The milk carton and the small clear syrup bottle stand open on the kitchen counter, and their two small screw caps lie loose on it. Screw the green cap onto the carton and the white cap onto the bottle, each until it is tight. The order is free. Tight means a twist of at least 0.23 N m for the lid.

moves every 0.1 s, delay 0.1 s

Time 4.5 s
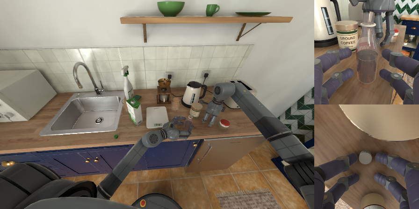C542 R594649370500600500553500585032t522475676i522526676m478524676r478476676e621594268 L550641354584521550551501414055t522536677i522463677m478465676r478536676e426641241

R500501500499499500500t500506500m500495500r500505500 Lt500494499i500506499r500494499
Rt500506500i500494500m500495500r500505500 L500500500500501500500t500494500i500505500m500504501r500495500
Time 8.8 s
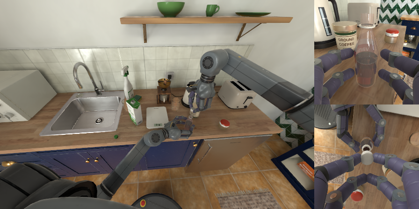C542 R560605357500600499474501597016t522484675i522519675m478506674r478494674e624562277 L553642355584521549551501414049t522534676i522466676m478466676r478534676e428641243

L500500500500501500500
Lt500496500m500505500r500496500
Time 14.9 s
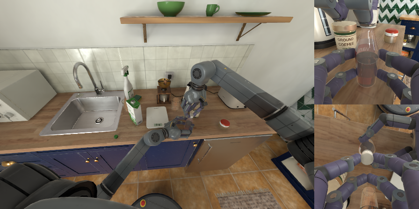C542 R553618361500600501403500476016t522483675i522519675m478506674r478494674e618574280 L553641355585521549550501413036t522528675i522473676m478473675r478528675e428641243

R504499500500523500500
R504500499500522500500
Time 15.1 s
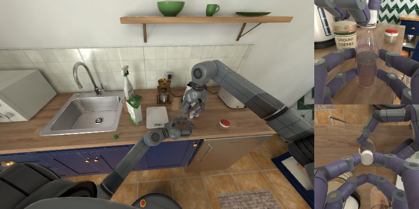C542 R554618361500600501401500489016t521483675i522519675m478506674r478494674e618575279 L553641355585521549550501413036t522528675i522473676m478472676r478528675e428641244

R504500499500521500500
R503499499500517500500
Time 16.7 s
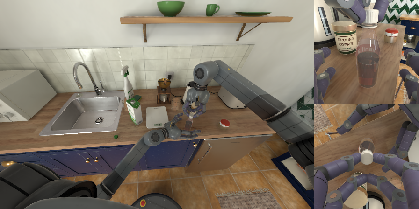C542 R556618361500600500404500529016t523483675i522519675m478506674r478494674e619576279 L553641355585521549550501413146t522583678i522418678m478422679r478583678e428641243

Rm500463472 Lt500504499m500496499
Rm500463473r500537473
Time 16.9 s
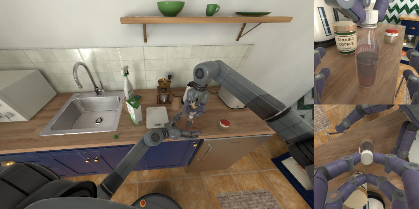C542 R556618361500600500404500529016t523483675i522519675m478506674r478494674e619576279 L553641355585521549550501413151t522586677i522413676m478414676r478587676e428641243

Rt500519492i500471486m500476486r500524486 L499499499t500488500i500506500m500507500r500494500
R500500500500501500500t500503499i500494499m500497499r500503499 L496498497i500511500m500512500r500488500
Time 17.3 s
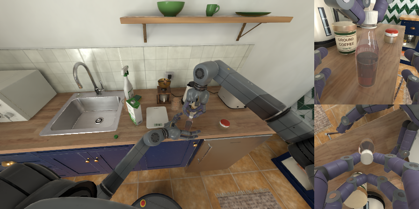C542 R556618361500600500404500530018t523482675i522519675m478507674r478493674e619576279 L552641355585521549550501413139t522578677i522419677m478420676r478581677e427641243

R500500500t500497500i500503500m500503500r500497500 L480492490499500500500t500495500i500510500m500512500r500490500e486494486
Rt500494500i500505500m500508500r500492500 L475486488496499500500t500495500i500512500m500513500r500489499
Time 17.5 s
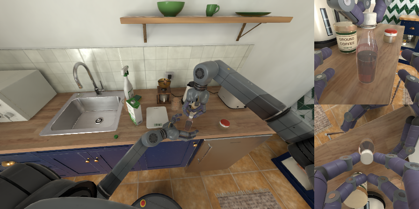C542 R556618361500600500405500530021t523481675i522521676m478509674r478491674e619576279 L549640353585521549550501413128t522574676i522426676m478427676r478574676e425640241

Rt499485500i500515500m500521501r500479501 L472480488491498499500t500494500i500512500m500513500r500489500
Rt499479500i500522500m500528501r500471501 L470475490484496499500t500493500i500511500m500512500r500489500
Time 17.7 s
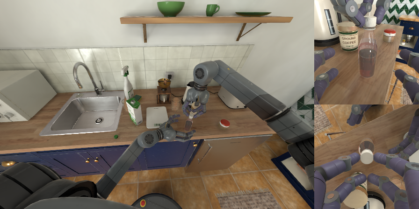C542 R556618361500600500405500530026t523478675i522523676m478512674r478489674e619576279 L544637350584522549550498414118t522570676i522433676m478435676r478567676e422639237

R500498500t499475500i500526500m500531501r500468501 L468474493478494499500t500492500i500512500m500513500r500488500e506499485
R500495500500499500500t500484500i500517500m500522501r500478501 L465477495472491498500t500492500i500512500m500513499r500488500e513502489
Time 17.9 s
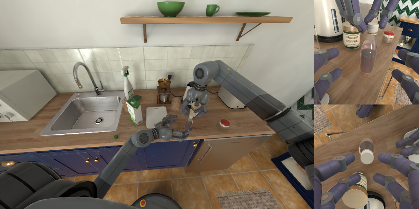C542 R556618361500600500405500530050t522466675i522534676m478527675r478473675e619576279 L537632348583527548553488416107t522566676i522440676m478442676r478561676e420638233

R499491500501497500500t500493500i500507500 L461482494467488498500t500491500i500512498m500512493r500488499e515504494
R497487501502492501500r500495500 L456489493464486499500t500491500i500512491m500512487r500488492e515504497
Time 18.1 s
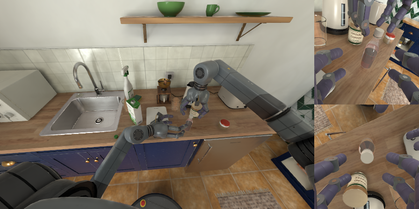C542 R556617361500600500404500529078t522451676i522549676m478544676r478456676e619575279 L530627347581535547557471423094t522561676i522448676m478450675r478553676e423638230

R495484502503486503500m500502500 L453497491464483500500t500491500i500512485m500513482r500488486e513503499
R492485503505478504500 L451502489464480500500t500491500i500512483m500511487r500487482e511503500
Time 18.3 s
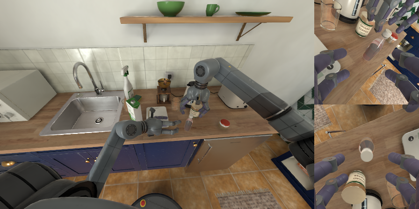C542 R556614361500600502403499524080t522450676i522550676m478548676r478452676e619574279 L520625345577546545564452440080t522555676i522456673m478459669r478545674e426638229

R490488503508470504500 L450505488465478501500t500488491i500510488m500503493r500489487e510503502
R486491504512462504500 L450506488466476502500t500488486i500504494m500502498r500497493e510504506
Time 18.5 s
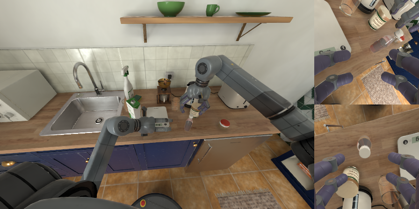C542 R554611362496600505400496508080t522450676i522550676m478549676r478451676e620574279 L509626342571557542571439465066t522549676i522464661m478468658r478536662e428639228

R484496504515457504500 L451507488467475502500t500488483i500503499m500502500r500498499e499503512
R482499504517454503500 L451507489468473503500t500489490i500501500m500501500r500499500e471497519
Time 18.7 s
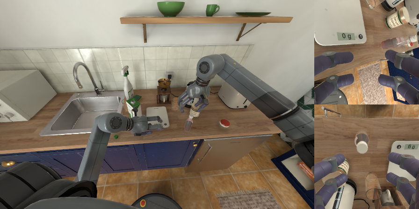C542 R551609363491599512402493480080t522450676i522550676m478549676r478451676e622574277 L498628339563568538575434494052t522540668i522469656m478468656r478531656e430639228

R481500503519454500500 L452506492470471505500t500495501i500506498m500505498r500494498e448490525
R478501501521455498500 L453507496472469506500t500503504i500501500m500501500r500498500e440483529
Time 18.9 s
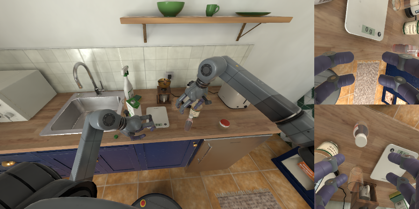C542 R546609364483597519415496447080t522450676i522550676m478549676r478451676e623575274 L487630337555577532574437524044t522533659i522470656m478470656r478531656e425639231

R478501500523456497500 L455508500473467506500t500501496e439478532
R478501500524457495500 L458507504475465507500t500498494e441472536
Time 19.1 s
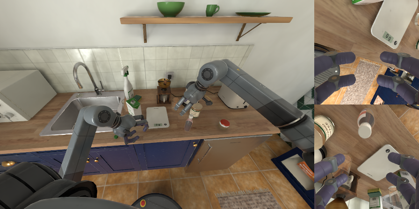C542 R542609365477593527438507422080t522450676i522550676m478549676r478451676e626577271 L476631335545585527567448553041t522533662i522473655m478472655r478528655e413635236

R479502499525458493500 L461507507478464509500t500496495r500501500e444466537
R479503499527460492500 L463508509480464510500t500500499i500502499m500502499r500498499e449460536
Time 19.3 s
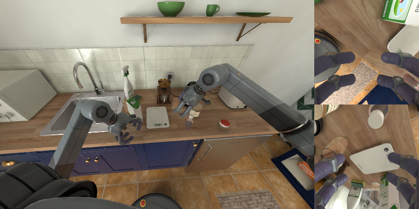C542 R537608365470589535467525409080t522450676i522550676m478549676r478451676e627579268 L467633336535592521552463577042t522532657i522471656m478471656r478528656e400629244

R479502499528462491500 L464509509483465511500t500498500i500499500m500499500r500501500e454456533
R478502499529463489500 L467510509486466511500i500499500m500499500e460454529
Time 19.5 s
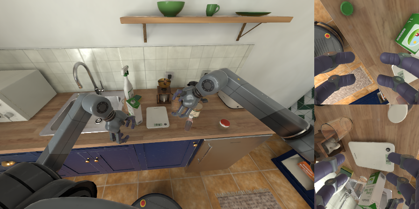C542 R531609365463583542498544410080t522451676i522550676m478549676r478451676e629581265 L458635337523596514530479593040t522531656i522471656m478471656r478528656e389621251

R478502499531464487500 L471511507489469510500e467455523
R478502499533466486500 L477511506492476509500e475460519
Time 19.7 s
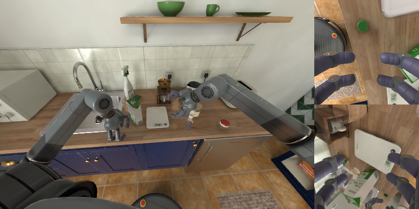C542 R526609365457576548526561425080t522451676i522550676m478549676r478451676e630583263 L450637339512599508506492599039t522530656i522471656m478471656r478529656e380611258

R478502499534468485500 L484510504495483507500e481467514
R477503499536470483500 L491508503498490504500e488477508
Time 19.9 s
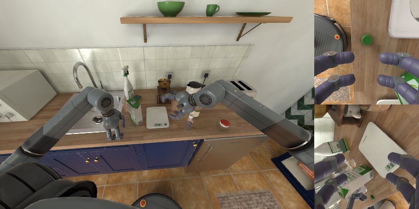C542 R521609365451569554549573452080t522451676i522550676m478549676r478451676e631584260 L445640340504600503487498599039t522529656i522471656m478471656r478529656e374602262

R477503499537472482500 L496505501499495502500e493488503
R474505496536475481500 L499503500e497495501
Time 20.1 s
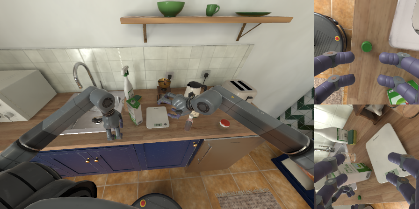C542 R516610365446560560566574485080t522451676i522550676m478549676r478451676e632585258 L442642341500600501479499598039t522529656i522471656m478471656r478529656e371597264

R471508494535478481500
R465512490533481482500 L500500500
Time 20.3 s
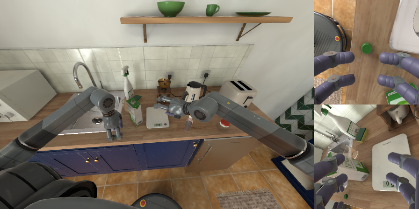C542 R510610365442551564576563518080t522451676i522550676m478549676r478451676e632586258 L442642341499600500477499597039t522529656i522471656m478471656r478529656e371595264

R461517488531484483500
R458520486527488485500
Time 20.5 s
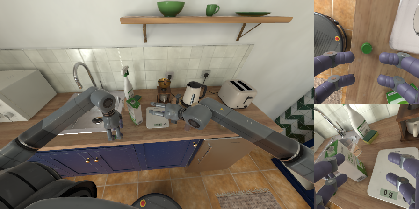C542 R503613363439542567579544544080t522451676i522550676m478549676r478451676e630588259 L442643341499600500477499597039t522529656i522471656m478471656r478529656e371595264

R459521486523491488500
R464518489518493490500
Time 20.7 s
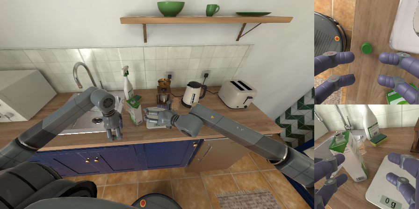C542 R493617360437535569577523559080t522451676i522550676m478549676r478451676e627593260 L442643341499600500477499597039t522529656i522471656m478471656r478529656e371595264

R473515493513496493500e480527500
R483510497507498496500e484523497
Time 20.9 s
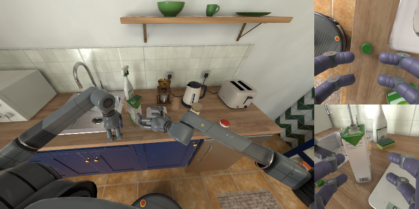C542 R485621358435530570575508566080t522451676i522550676m478549676r478451676e622599262 L442643341499600500478499597039t522529656i522471656m478471656r478529656e371595264

R491506499503499498500e490516497
R496502500502500499500e495507499
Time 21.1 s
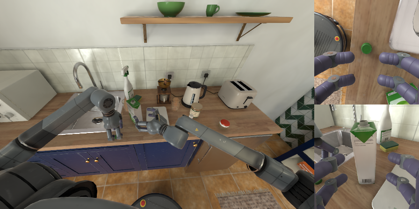C542 R481623357435528571574501567080t522451676i522550676m478549676r478451676e619605261 L442643341499600500478499597039t522529656i522471656m478471656r478529656e371595264

Re499502500
hold
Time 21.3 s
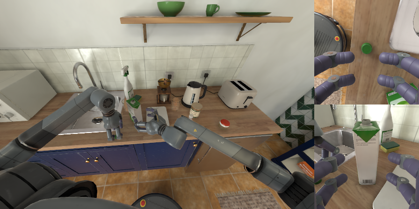C542 R480623357435527571574500568080t522451676i522550676m478549676r478451676e617606261 L442643341499600500478499597039t522529656i522471656m478471656r478529656e371595264

hold
R498503504499500500500t500505500i500495500m500495500r500505500e495506500 L500504500t500499500i500501500m500501500r500499500e498496499
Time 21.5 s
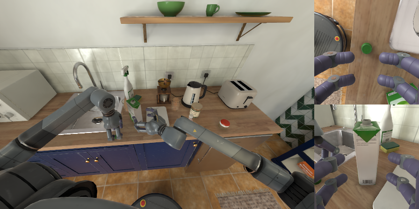C542 R480623357435527571574499568080t522451676i522550676m478549676r478451676e617606261 L442642341499600500478499597039t522529656i522471656m478471656r478529656e371595264

R494507509e488512501 L500509500t500497499i500504499m500504499r500496499e496492499
R487511515t500505500i500495500m500495500r500505500e483511507 L500515500500500499500i500503500m500503500r500497500e495488499
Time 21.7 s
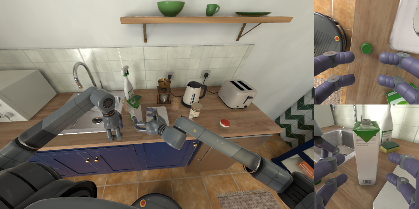C542 R479624358435527571574500568078t522452676i522549676m478548676r478451676e617607261 L442643341499600501478499597039t522529656i522471656m478471656r478529656e370595264

R483513520t500505500i500495500m500495500r500505500e479509512 L500517500t500498499i500503499m500503499r500496499e496492499
R482514521t500500501i500499500m500499500r500501500e476513510 L500516500t500495498i500508497m500508497r500492497
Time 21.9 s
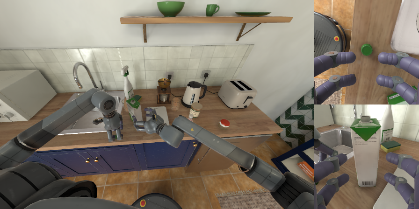C542 R477626361435528571574500568071t522455676i522545676m478545676r478455676e613610262 L442646341500600500478500597034t522527656i522473655m478473655r478527655e369592264

R483514519t500508499i500488498m500488498r500512498e476514507 L500513500t500501500i500501500m500501500r500499500
R487510513t500502500i500497500m500498500r500503500e482509507 L501509499t500498500i500505499m500505499r500495499
